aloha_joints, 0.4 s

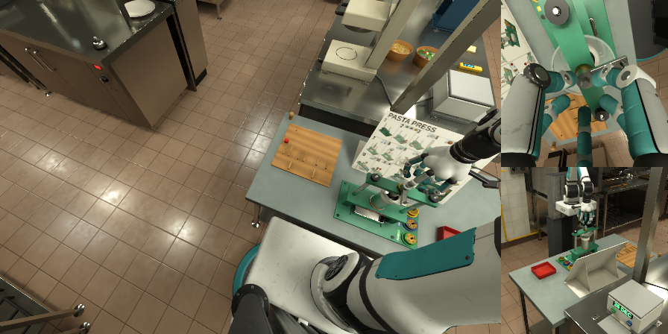R joints 22 8 119 0 55 -128, 457 -163 315, -3 1 -100, -27 96 1, 39, tips 0 -27 147, 26 -9 146, 16 22 147, -16 22 147, -26 -8 146. Torso joints 722. Base. Camera 1 212 890, 43 19 -88, 41 -91 0
[0.390, 0.133, 2.069, -0.005, 0.965, -2.229, 0.25, 0.000, -0.027, 0.147, 0.026, -0.009, 0.146, 0.016, 0.022, 0.147, -0.016, 0.022, 0.147, -0.026, -0.008, 0.146, 0.722, 0.000, 0.000, 0.000]

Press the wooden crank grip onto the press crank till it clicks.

[0.387, 0.131, 2.070, -0.006, 0.966, -2.225, 0.24, 0.000, -0.027, 0.146, 0.026, -0.009, 0.147, 0.016, 0.022, 0.147, -0.016, 0.022, 0.147, -0.026, -0.008, 0.146, 0.722, 0.002, 0.020, 0.000]
